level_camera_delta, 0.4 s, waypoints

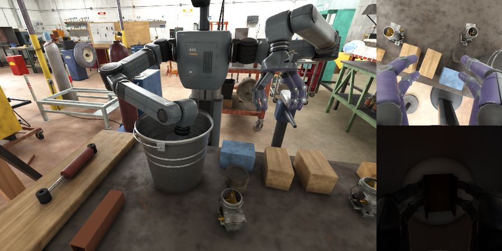R -50 525 572, -12 99 -10, -99 -11 6, 69, tips 22 -43 176, 22 46 176, -22 46 176, -22 -43 175. L 307 248 593, 0 91 -42, -100 -2 -6, 96, tips 22 58 176, 22 -58 176, -22 -58 176, -22 58 176. Camera 558, -1 48 88, 100 1 0

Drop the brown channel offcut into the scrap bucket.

R500501500500500500508t500495500i500505500m500505500r500495500 L500500500500500500501t500500500i500499500m500500500r500500500
